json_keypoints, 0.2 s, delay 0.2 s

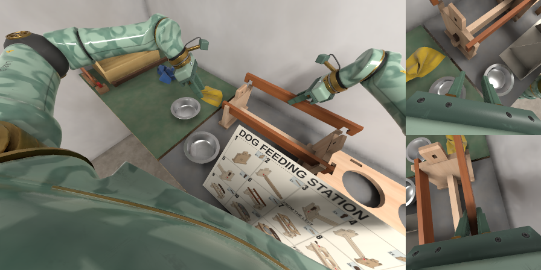R 651 -121 190, 15 48 -87, 95 -31 0, 16. L 504 221 222, 14 -45 -88, -94 -33 2, 38. Base. Camera 124 30 573, 48 23 -84, 43 -90 0
{"right": {"points": [632.4, -178.6, 293.3, 633.8, -115.8, 189.5, 667.8, -126.8, 189.5]}, "left": {"points": [486.7, 274.7, 328.2, 476.6, 211.0, 223.0, 531.0, 230.3, 221.9]}, "base": [0.0, 0.0, 0.000]}

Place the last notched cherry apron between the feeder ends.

{"right": {"points": [633.6, -180.2, 274.6, 641.2, -119.4, 170.9, 660.3, -125.5, 170.7]}, "left": {"points": [486.6, 274.7, 328.3, 476.5, 210.9, 223.1, 530.9, 230.3, 222.0]}, "base": [0.1, -0.1, 0.001]}
